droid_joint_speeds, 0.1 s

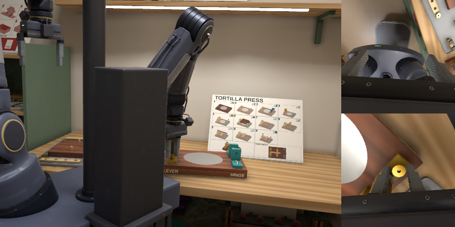R joints -11 -24 -81 134 -50 40 149, 85 -455 69, 0 0 -100, 11 99 0, 32. L joints -60 23 -6 75 -9 98 55, 304 -54 404, 0 0 -100, 0 -100 0, 110. Torso joints 579. Base. Camera -648 466 436, 62 -76 -17, -77 -64 4

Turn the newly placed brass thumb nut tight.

[-0.03, 0.02, -0.02, 0.02, 0.00, -0.03, 0.03, 0.66, 0.00, 0.00, 0.00, -0.01, 0.00, 0.00, 0.00, 0.00, -0.001, 0.000, 0.000, 0.00]
